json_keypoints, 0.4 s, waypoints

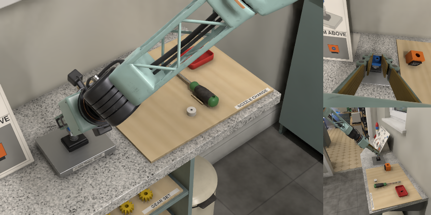R 725 -790 113, -4 -68 -73, -100 6 -1, 29. Base. Camera 1123 78 1053, -44 -56 -70, -78 62 -1
{"arm": {"points": [729.9, -708.0, 200.3, 750.0, -791.2, 112.6, 700.7, -788.2, 112.4]}, "base": [0.0, 0.0, 0.000]}

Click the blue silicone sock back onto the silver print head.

{"arm": {"points": [728.3, -707.4, 196.1, 745.5, -789.6, 107.6, 701.6, -786.9, 107.4]}, "base": [0.1, 0.1, 0.000]}
